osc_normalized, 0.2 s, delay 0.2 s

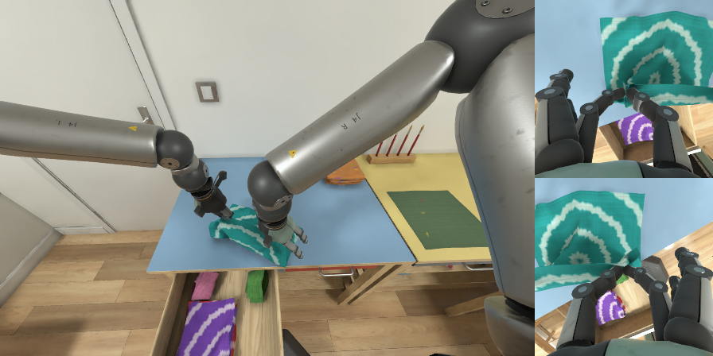R 404 -39 911, 20 -10 -97, -44 -90 0, 0, tips 0 -11 146, 23 78 145, 0 6 148, -23 78 145. L 490 143 911, 19 -10 -98, -44 -90 0, 0, tips 0 13 145, 23 -77 145, 0 -5 147, -23 -87 142. Base. Camera 137 -1 1412, 73 -2 -69, -3 -100 0

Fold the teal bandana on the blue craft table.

[0.105, -0.044, -0.056, 0.012, 0.015, 0.001, 0.99, 0.000, 0.000, 0.000, 0.000, 0.000, 0.000, 0.000, 0.000, 0.000, 0.000, 0.000, 0.000, 0.109, -0.049, -0.051, 0.016, 0.035, 0.002, 1.00, 0.000, 0.000, 0.000, 0.000, 0.000, 0.000, 0.000, 0.000, 0.000, 0.000, 0.000, 0.000, 0.000, 0.000, 0.000]
